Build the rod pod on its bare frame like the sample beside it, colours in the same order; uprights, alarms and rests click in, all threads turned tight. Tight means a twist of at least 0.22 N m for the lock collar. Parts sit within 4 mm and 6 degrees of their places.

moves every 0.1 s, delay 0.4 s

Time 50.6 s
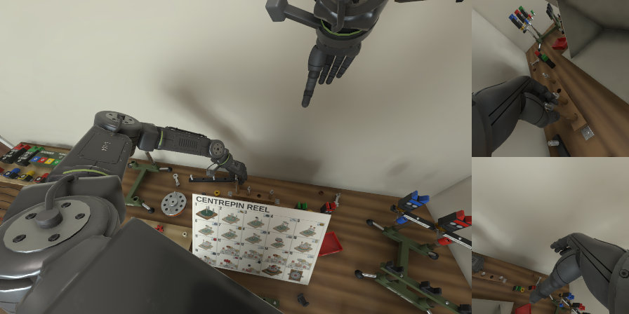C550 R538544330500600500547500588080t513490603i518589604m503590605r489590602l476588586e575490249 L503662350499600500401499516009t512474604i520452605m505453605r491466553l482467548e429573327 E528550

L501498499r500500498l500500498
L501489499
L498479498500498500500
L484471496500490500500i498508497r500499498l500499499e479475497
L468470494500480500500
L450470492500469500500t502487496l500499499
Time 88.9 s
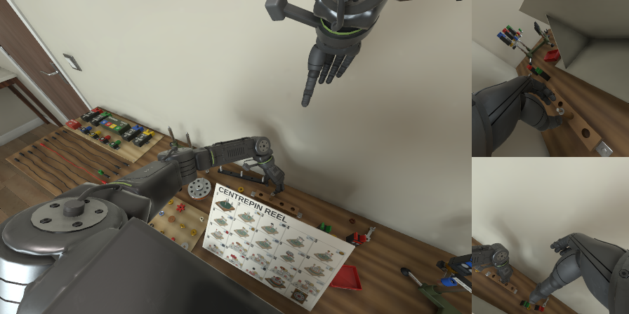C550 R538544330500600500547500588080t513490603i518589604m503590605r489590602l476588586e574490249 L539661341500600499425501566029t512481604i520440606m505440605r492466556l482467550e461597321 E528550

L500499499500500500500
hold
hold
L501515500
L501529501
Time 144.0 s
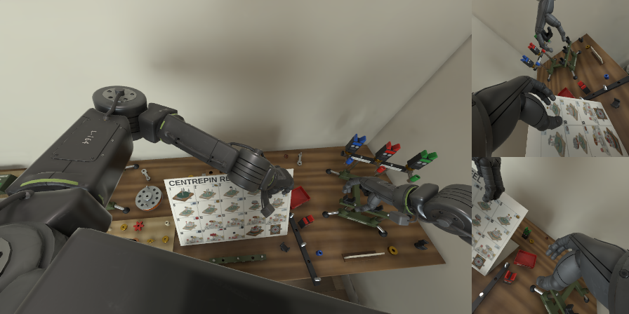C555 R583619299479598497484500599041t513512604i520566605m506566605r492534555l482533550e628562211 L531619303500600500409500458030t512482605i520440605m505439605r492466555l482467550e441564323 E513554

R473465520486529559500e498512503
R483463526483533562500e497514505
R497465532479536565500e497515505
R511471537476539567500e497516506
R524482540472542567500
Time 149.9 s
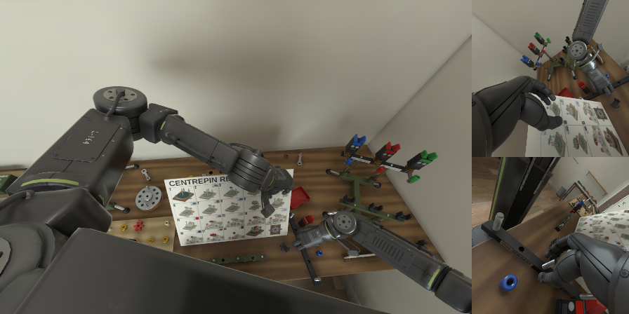C555 R565684279500600500402500479030t513518605i520561605m506561605r492534556l482533550e614597233 L531619303500600500409500458030t512482605i520440605m505439605r492466555l482467550e441564323 E513554

hold
Rt500506500i500494500m500496500
hold
Rt500506500i500494500m500495501
Rt500505500i500494500m500495501
Rt500505500i500494500m500495500
Rt500501500i500498500m500494500
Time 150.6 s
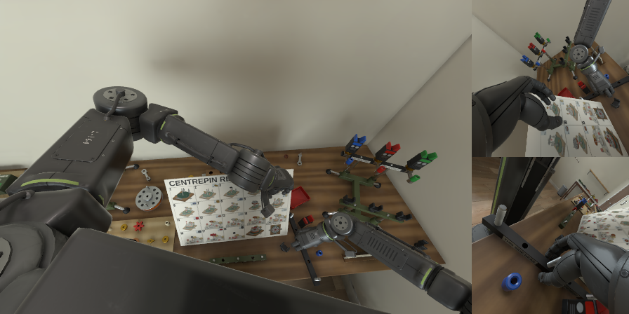C555 R565687279500600500402500479028t513519605i520559606m506560605r492534556l482533550e613599234 L531619303500600500409500458030t512482605i520440605m505439605r492466555l482467550e441564323 E513554

Rt500500499i500499499m500494499
Rt501511497i499493498m500496498r500500499l500500499
Rt502521493i499490497m499494496r500500498l500500498
Rt503528489i498487496m499490495r500500497
Ri498487495l501500498
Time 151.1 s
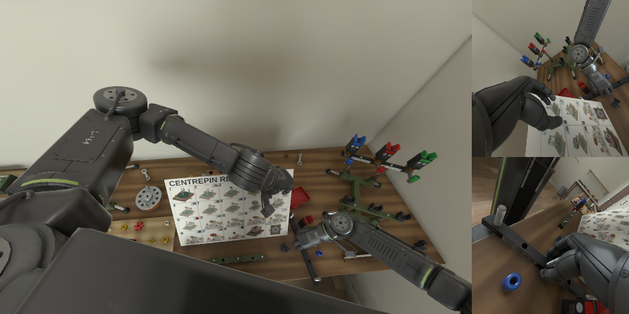C555 R565687279500600500402500479015t513525605i520553606m506553606r492534556l482533550e613599234 L531619303500600500409500458030t512482605i520440605m505439605r492466555l482467550e441564323 E513554

Rr500500498l501500498
Rt503525490m499489495r500500498
Rr500500498l500500498
hold
Rr500500498l500500498
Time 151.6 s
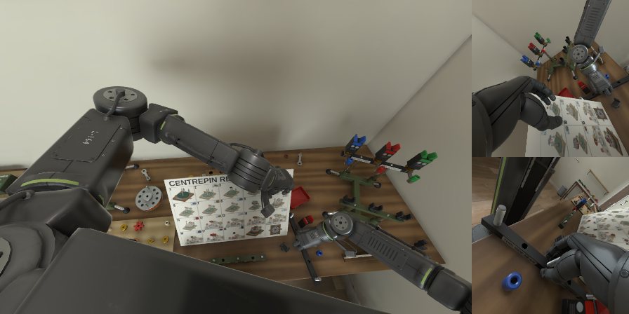C555 R565687279500600500402500479012t513527605i521551606m505552605r492534553l482533548e613599234 L531619303500600500409500458030t512482605i520440605m505439605r492466555l482467550e441564323 E513554

R499498500
R499486500
R499471500r500501498l500501498
R500450500e521473495
R500434500500502500500
R502424501500504500500
R503420501499506500500
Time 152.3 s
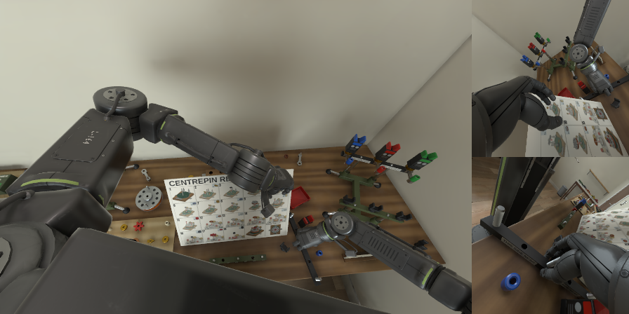C555 R565685279500600500402500479012t513526605i521551606m505552605r492533549l482533545e613599234 L531619303500600500409500458030t512482605i520440605m505439605r492466555l482467550e441564323 E513554

R505419502499510501500i497487495r500501499l500501500
R507420503499514501500
R512427506500522501500
R517437508500530500500
R520457511500536500500
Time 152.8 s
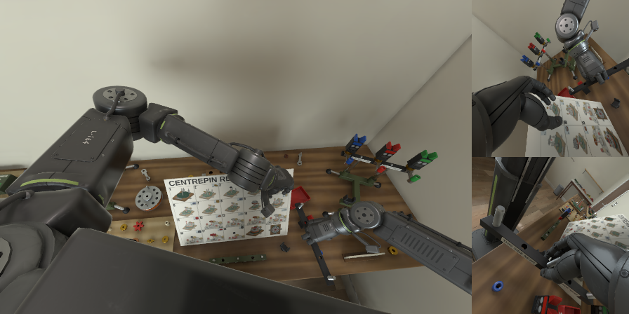C555 R566657280501600500401501483012t513526605i521551606m505552605r492534548l482534543e622585230 L531619303500600500409500458030t512482605i520440605m505439605r492466555l482467550e441564323 E513554

R522475512500539500500
R522490512500540501500
R523496512500540500500
R520498510500535500500
R516498508501529500500
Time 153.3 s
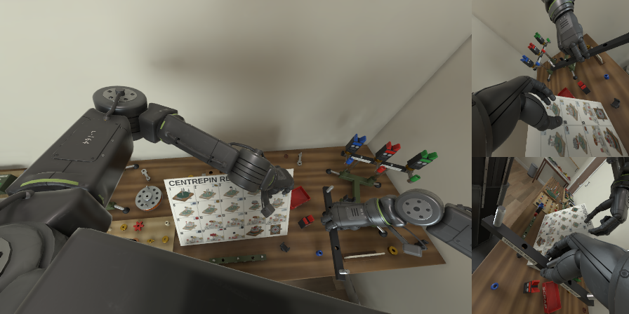C555 R572632283501600500402501520012t512526605i520551606m505552605r492535547l482535543e629566221 L531619303500600500409500458030t512482605i520440605m505439605r492466555l482467550e441564323 E513554

R510498505501519500500
hold
R501499500500504500500
R499499500
hold
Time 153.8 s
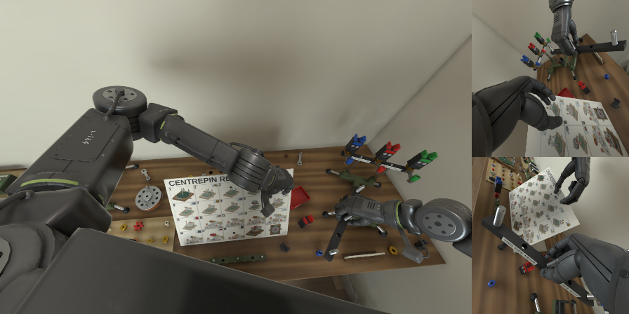C555 R581630288500600500424500565012t512526605i520551606m505552605r492535547l482535543e629557214 L531619303500600500409500458030t512482605i520440605m505439605r492466555l482467550e441564323 E513554

hold
B498500502
B489499509
B477497519
B463494530
R497497493 B452492539
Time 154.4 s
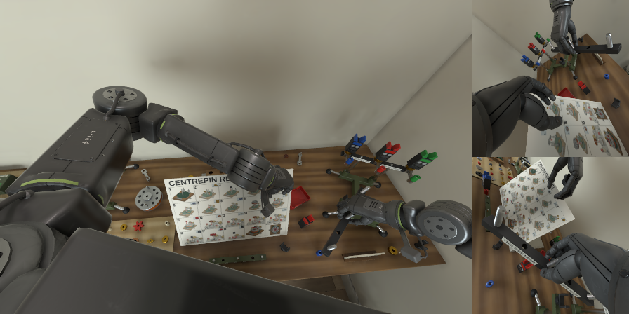C555 R582630289500600500428500569012t512526605i520551606m505552605r492535547l482535543e629556213 L531619303500600500409500458030t512482605i520440605m505439605r492466555l482467550e441564323 E513554

B443490547
B438489552
B435488555
B435488555
B437489553
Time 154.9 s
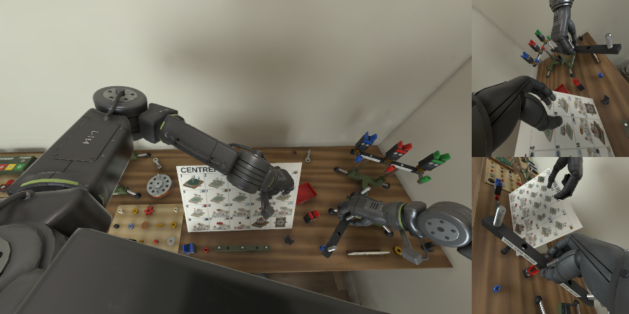C555 R582630287500600500428500569012t512526605i520551606m505552605r492535547l482535543e629555211 L531619301500600500409500458030t512482605i520440605m505439605r492466555l482467550e441564321 E513554

B443490548
B451492541
B461494532
B473496522
B486498511
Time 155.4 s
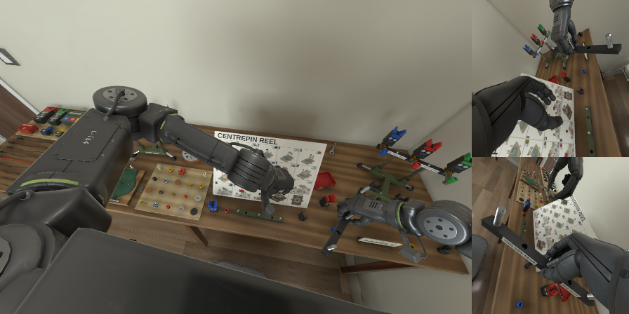C555 R582631289500600500428500569012t512526605i520551606m505552605r492535547l482535543e630556214 L531619303500600500409500458030t512482605i520440605m505439605r492466555l482467550e441564324 E513554

B497502505
B504508505
B507517509
B508526514
B510534519
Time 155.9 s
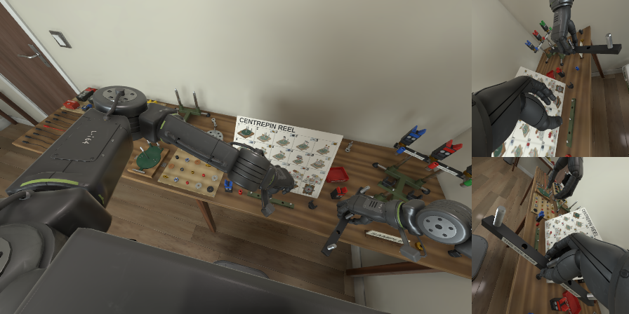C554 R582630290500600500428500569012t512526605i520551606m505552605r492535547l482535543e630556216 L531619304500600501409500458030t512482605i520440605m505439605r492466555l482467550e441564325 E513554

B512541524
B514547528
B515553531
B517558534
B519563536
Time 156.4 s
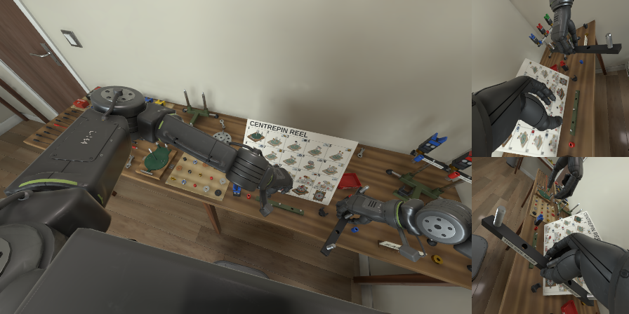C555 R581631289500600500428500569012t512526605i520551606m505552605r492535547l482535543e628556214 L530619303500600500409500458030t512482605i520440605m505439605r492466555l482467550e438564323 E513554

Rt502525490i498486495r499501500 B520567539
B520570540
B520571541
B520572541
B520571542
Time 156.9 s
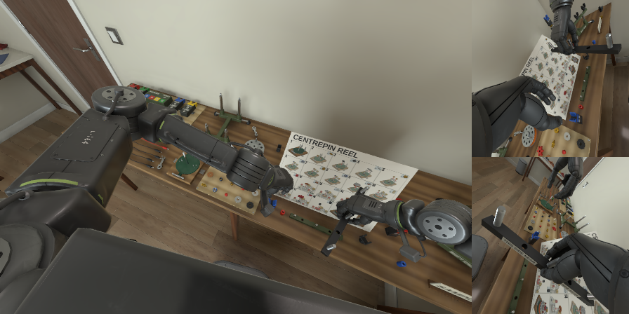C555 R581631289500600500428500569012t512526605i520551606m505552605r492535547l482535543e628556214 L530619303500600500409500458030t512482605i520440605m505439605r492466555l482467550e439564323 E513554

B520570541
B520567539
B519564537
B518560534
B516555531
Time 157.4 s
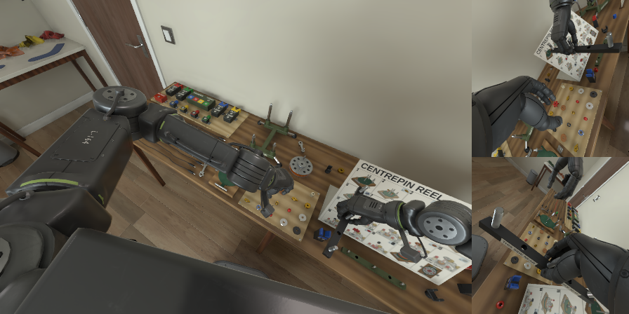C555 R582631288500600500428500569012t512526605i520551606m505552605r491536547l482535543e629556213 L531619303500600500409500458030t512482605i520440605m505439605r492466555l482467550e441564323 E513554

B514549528
B512542525
B511535521
B509527516
B506519511
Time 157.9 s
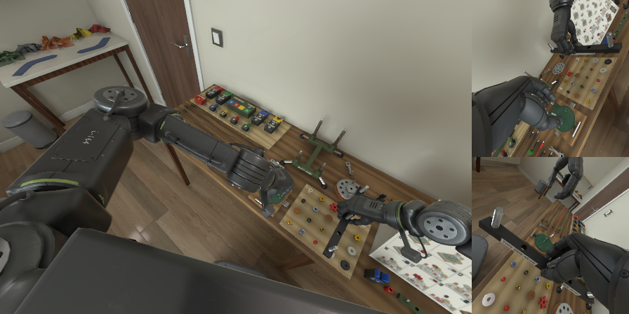C555 R582630288500600500428500569012t512526605i520551606m505552605r491536547l482535543e630556212 L531619302500600500409500458030t512482605i520440605m505439605r492466555l482467550e441564323 E513554

B503510506
B503503504
B509497508
Rt504525489m500490495 B519493518
B530490529
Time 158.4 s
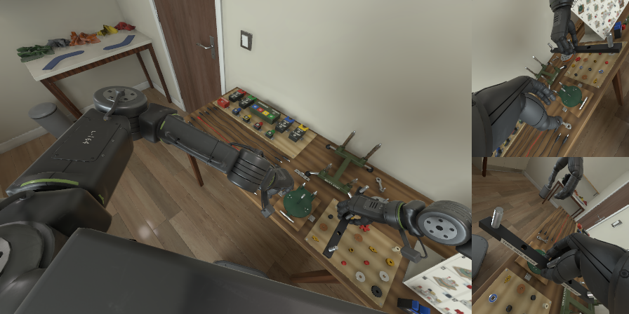C555 R582630288500600500428500569012t512526605i520551606m505552605r491536547l482535543e631556212 L531619302500600500409500458030t512482605i520440605m505439605r492466555l482467550e442564323 E513554

B539487539
B547485546
B553484551
B556484553
B556483554
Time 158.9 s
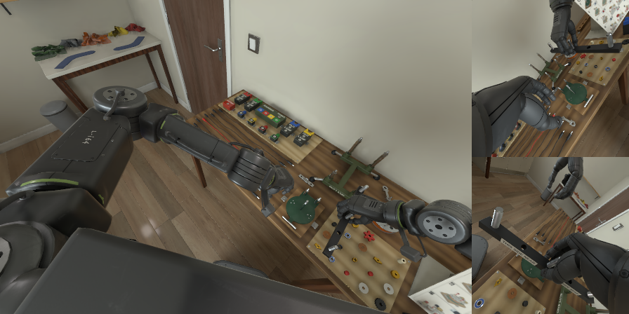C554 R582630290500600500428500569012t512527604i520551606m505552605r491536547l482535543e630556216 L531619304500600501409500458030t512482605i520440605m505439605r492466555l482467550e441564326 E513554

B553483553
Rt504524490i497485494 B549485549
B543487542
B535489534
B525492525
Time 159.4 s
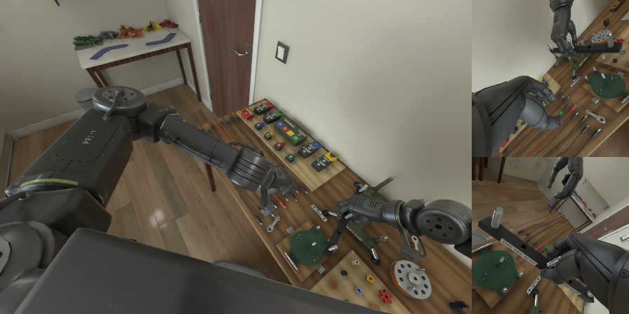C555 R582631289500600500428500569012t512527604i520551606m505552605r491536547l482535543e629556213 L531619303500600500409500458030t512482605i520440605m505439605r492466555l482467550e440564323 E513554

B515495514
hold
hold
hold
hold
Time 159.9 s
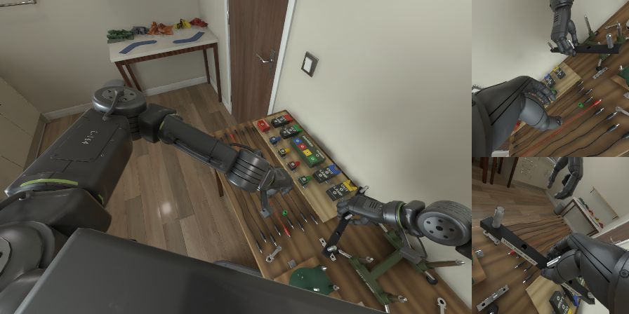C555 R581631288500600499428500569012t512527604i519551606m505552605r491536547l482535543e629556212 L530619302500600500409500458030t512482605i520440605m505439605r492466555l482467550e440564322 E513554

hold
hold
hold
hold
hold
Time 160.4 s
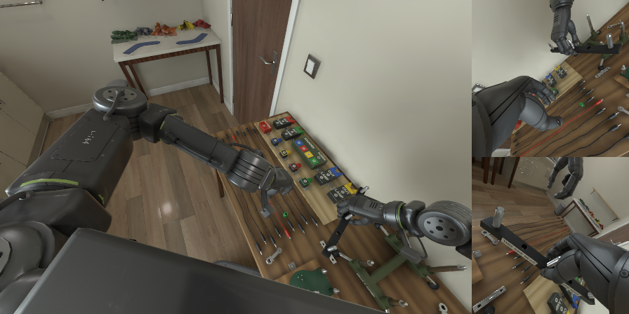C554 R582630289500600500428500569012t512527604i519551606m505552605r491536547l482535543e630556214 L531619303500600501409500458030t512482605i520440605m505439605r492466555l482467550e441564324 E513554

E494499
E474496
E443490
E408483
E378478
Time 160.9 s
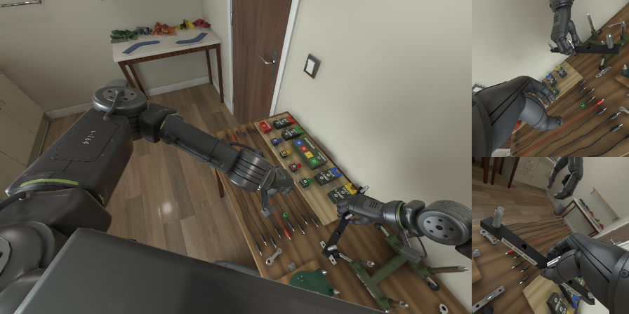C555 R582631288500600500428500569012t512527604i519551606m505552605r491536547l482535543e629556213 L531619303500600500409500458030t512482605i520440605m505439605r492466555l482467550e441564323 E513554

E359474
E352473
E359474
E380478
E412484
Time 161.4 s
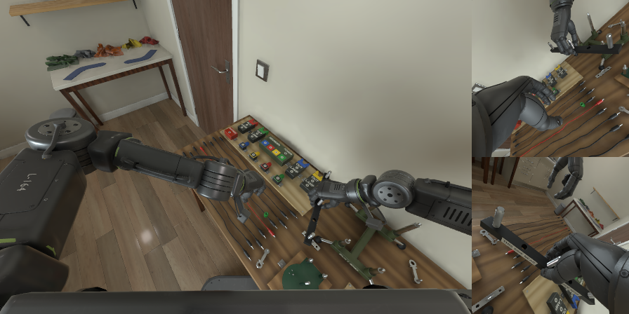C551 R561632310500600500410500544012t512527604i519551606m505552605r491536547l482535543e629557252 L508620308500600500426500433030t512482605i520440605m505439605r492466555l482467550e416565299 E496551

E448490
hold
hold
hold
hold
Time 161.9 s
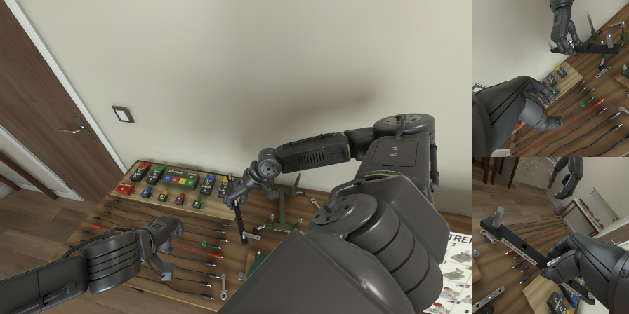C544 R497634328500600500403500477012t512527604i519551606m505552605r491536547l482535543e586560327 L458622293500600500486500401030t512482605i520440605m505439605r492466555l482467550e392567228 E456544

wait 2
R506491509500508500500
R513483522500518500500
R521474537500529500500
R527469546501536500500
R530466551501540501500
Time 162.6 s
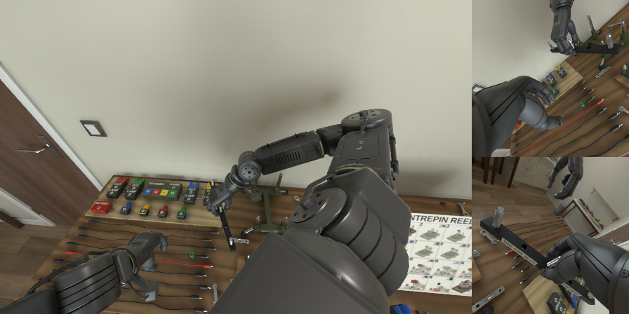C543 R489634327500600500405500468012t512527604i519551606m505552605r491536547l482535543e578560334 L453623288500600500494500400030t512482605i520440605m505439605r492466555l482467550e392568218 E451543

R532466553501542501500
R533471552501543501500
R534477551500543500500
R536487548500543500500
R538496545500543500500
